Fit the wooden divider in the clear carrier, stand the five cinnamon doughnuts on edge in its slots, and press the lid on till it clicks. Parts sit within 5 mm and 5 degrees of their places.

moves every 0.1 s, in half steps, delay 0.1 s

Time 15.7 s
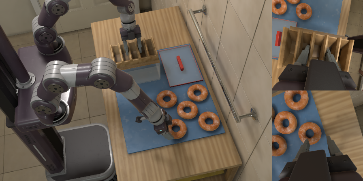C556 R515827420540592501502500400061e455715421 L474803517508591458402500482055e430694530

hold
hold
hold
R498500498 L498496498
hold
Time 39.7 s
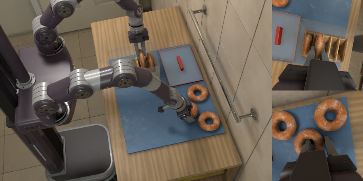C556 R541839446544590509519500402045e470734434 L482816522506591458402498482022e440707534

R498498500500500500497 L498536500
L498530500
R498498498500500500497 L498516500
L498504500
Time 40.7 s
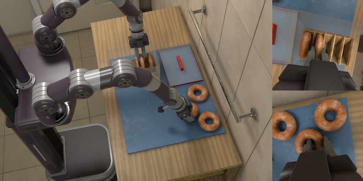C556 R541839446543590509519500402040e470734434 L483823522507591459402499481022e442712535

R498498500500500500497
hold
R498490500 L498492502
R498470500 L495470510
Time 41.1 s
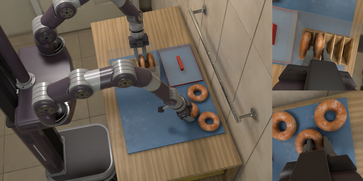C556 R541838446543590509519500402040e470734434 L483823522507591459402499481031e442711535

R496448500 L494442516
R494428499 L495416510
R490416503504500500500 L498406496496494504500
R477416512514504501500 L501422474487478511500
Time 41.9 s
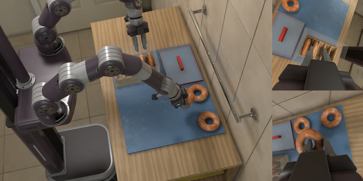C556 R532813451544587522514517402039e459711432 L484798516509585449412483456031e433698532

R443474532532510503497 L509474449476454520500
R441474532532510503500 L511474449476454520500
R441474532532510503500 L511474451474454520500
R443474532532508503500 L511474451474454520500
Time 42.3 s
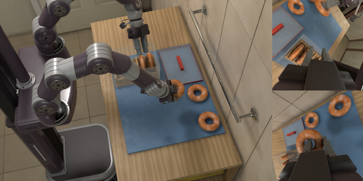C556 R520807458545581537506539408038e449707431 L487792505515578439435461435031e432696529

R444474533532508501500e466486495 L511474451476454520500
R444474533532510501500e472486497 L513474451476456520500
R447474531530510503500e474486497 L513474453476456520500
R453476527526508503500e476490500 L510476457478458518500
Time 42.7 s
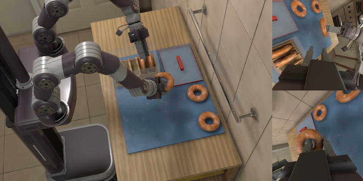C556 R510803465547573550500557418038e443704430 L489788496524570433463443427031e430695526

R459480524522506502500e478496498 L508480463481464514500e495496489
R468484517518504502500 L507484471485474511500e497492486
R479490512512502501500 L504488482489482509500
R489496505 L501494492496490504500
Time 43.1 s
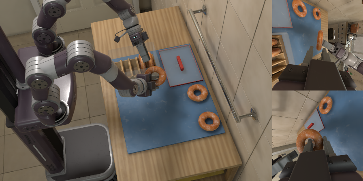C556 R501798470549564559495569428038e438702430 L492784488534565432490430429031e428692522

R496498502502500500500
hold
hold
L506514482498500502505
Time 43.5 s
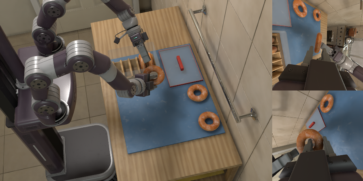C556 R500798470549563560495571430037e438702430 L492783487536564432494429430031e428692522

L516530465496498502500
L518532462
L515526469498498500500
L506514482
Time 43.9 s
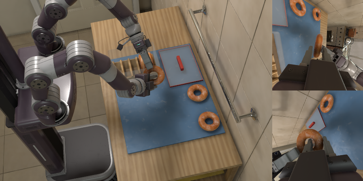C556 R500798470549563560495571430037e438702430 L496790480536563431496427431036e434697518

R496496502500500500497
hold
R498498500 L498498502500500500500
hold
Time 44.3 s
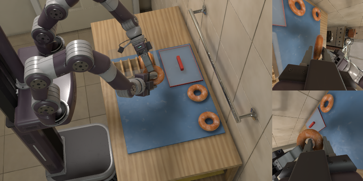C556 R500798470549563560495571430037e437702430 L496790479537563431496427432036e434697518

hold
hold
hold
L498498500500500500497
L498498500500500500508
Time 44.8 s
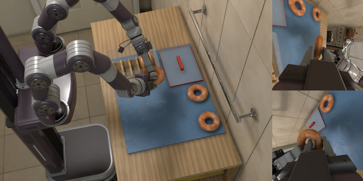C556 R500798470549563560495571430037e437702430 L496790479537563431496427431036e434698518

L498498500500500500508
L498498500500500500508
hold
L498498500500500500497
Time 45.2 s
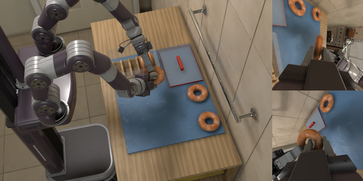C556 R500798470549563560495571430036e437702430 L496790479536563431496427431031e434697518

hold
L498498500500500500497
hold
L498498500500500500497
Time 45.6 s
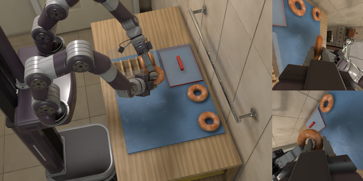C556 R500798470549563560495571430036e437702430 L496790479536563431496427431025e434697518

hold
hold
hold
hold
R498498502500500500522
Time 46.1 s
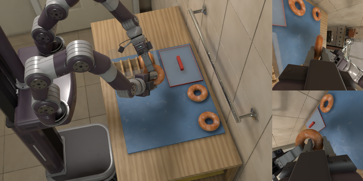C556 R500798470549563560495571430038e438702430 L496790479536563431496427431025e434697518

hold
hold
L498500498500500500497
hold
hold
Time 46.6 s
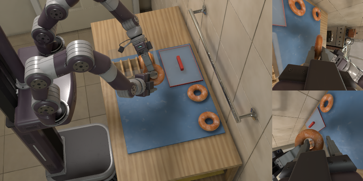C556 R500798470549563560495571430059e438702430 L496790479536563431496427431022e434697518

R493490493
R484476482
R485470466498498498500
R497476453490496497500
R521492448482494496500 L493498507502504496500
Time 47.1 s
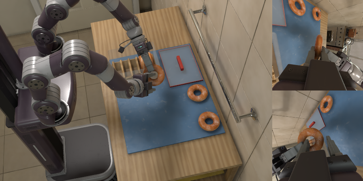C556 R498795466549563560496571429060e434699428 L496790479536563431496427431022e434698518

R549512449476492496500 L488498519507514493500
R567524452472490495500 L481498530513526487497
R571528455472488495500 L474498540520536484496
R569526453470488495500 L469500545522542480508
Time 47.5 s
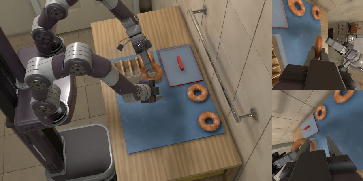C556 R509797454547572551503556417060e442701424 L493790483531565431482433428021e433696521

R569526451471490493500 L467500547522542480500
R569526451471490493500 L467498547522542480508
R571526453471490493500 L469498549524544480500
R571526453471490493500 L471500549524544480500
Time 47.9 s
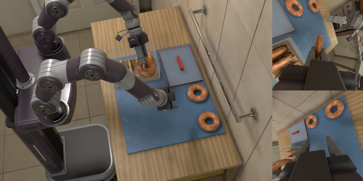C556 R523802445546579540512540409060e450705422 L487790492522571433454448429021e431695524

R571524453471490493500 L471500549522544480500
R571524453473490493500 L469500549522542480500
R571526453473490491500 L469500551524542480500
R571532457473492491500 L469500549524544480500
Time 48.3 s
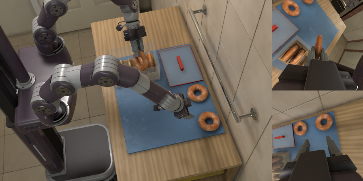C556 R538808434546585527521519404060e460713421 L481791503513579440426468441021e428693528

R568538465477492494500 L471498549524544480500
R558544478482494496500 L473498548522540482500
R543548494490498497500 L476498544520536484500
R528544503 L478500538517530488500
